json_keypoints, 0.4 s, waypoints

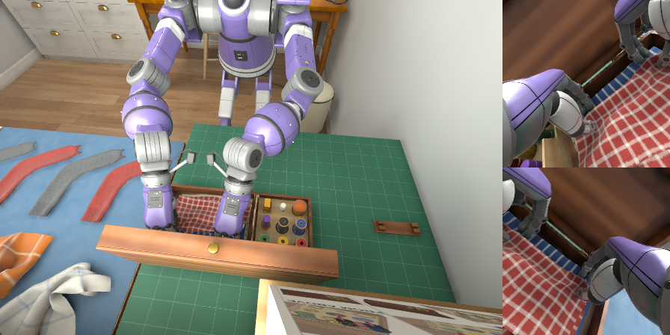R 771 -70 795, 5 1 -100, 99 16 5, 19, tips 15 30 125, 24 63 126, 6 64 125, -10 40 66. L 766 73 789, 5 0 -100, -99 14 -5, 21, tips 14 -29 125, 23 -65 126, 6 -65 125, -10 -40 66. Base. Camera 976 161 1379, -58 -7 -81, -12 99 0
{"right": {"points": [765.1, -70.7, 914.5, 752.2, -73.1, 793.7, 790.7, -66.9, 795.7], "thumb": [15.3, 29.8, 124.7], "index": [23.5, 63.5, 125.6], "middle": [6.4, 64.0, 125.3], "ring": [-10.1, 40.3, 65.7]}, "left": {"points": [759.1, 73.5, 908.9, 745.5, 75.8, 788.0, 785.6, 70.4, 790.2], "thumb": [14.5, -29.3, 124.6], "index": [23.5, -64.7, 125.7], "middle": [6.2, -65.0, 125.1], "ring": [-9.9, -40.2, 65.9]}, "base": [0.0, 0.0, 0.000]}

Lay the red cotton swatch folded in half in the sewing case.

{"right": {"points": [762.3, -71.6, 913.8, 755.3, -73.1, 793.2, 782.2, -68.8, 794.7], "thumb": [15.3, 35.8, 124.7], "index": [23.5, 57.5, 125.6], "middle": [6.4, 59.1, 125.3], "ring": [-10.1, 40.3, 65.8]}, "left": {"points": [756.7, 74.0, 908.9, 749.3, 75.6, 788.3, 777.9, 71.7, 789.9], "thumb": [14.6, -35.2, 124.6], "index": [23.5, -58.7, 125.7], "middle": [6.3, -60.0, 125.1], "ring": [-9.8, -40.3, 65.6]}}
